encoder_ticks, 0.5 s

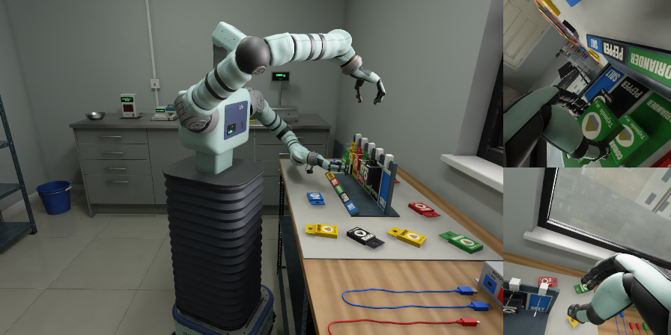R joints 123 45 -89 80 -103 70 -126, 566 12 431, 2 34 -94, 100 0 2, 34, tips 12 16 104, 18 63 105, 3 63 105. L joints 19 55 -50 122 -35 -55 22, 486 219 129, 91 41 -1, -41 91 0, 51, tips 13 -9 105, 17 -72 106, 3 -72 106. Torso joints 301. Base. Camera 650 -1030 538, -41 85 -33, 90 43 0
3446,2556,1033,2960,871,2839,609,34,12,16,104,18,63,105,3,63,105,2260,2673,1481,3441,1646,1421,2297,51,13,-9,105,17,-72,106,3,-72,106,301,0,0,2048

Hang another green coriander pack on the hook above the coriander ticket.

3446,2556,1033,2960,871,2839,609,34,12,16,104,18,62,105,3,63,105,2265,2676,1482,3425,1632,1435,2303,36,13,-21,103,17,-65,105,3,-67,105,301,0,0,2048
